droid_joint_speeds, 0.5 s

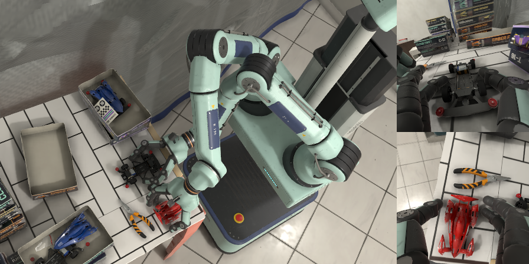R joints -20 49 20 108 113 -54 15, 593 64 31, 43 -2 -90, 11 -99 7, 87, tips 0 -56 177, 15 54 178, -15 54 179. L joints -65 75 -17 119 81 -84 105, 575 -121 19, 98 0 -21, -4 -99 -15, 94, tips 0 47 178, 15 -93 177, -15 -46 178. Torso joints 384. Camera 978 395 1547, -38 -31 -87, -83 52 17

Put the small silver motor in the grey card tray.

[-0.01, -0.14, 0.07, -0.04, 0.25, -0.11, -0.18, 0.42, 0.000, 0.000, 0.000, 0.000, 0.000, 0.000, 0.000, 0.000, 0.000, 0.00, 0.00, 0.00, 0.00, 0.00, 0.00, 0.00, 0.48, 0.000, 0.000, 0.000, 0.000, 0.000, 0.000, 0.000, 0.000, 0.000, 0.000]
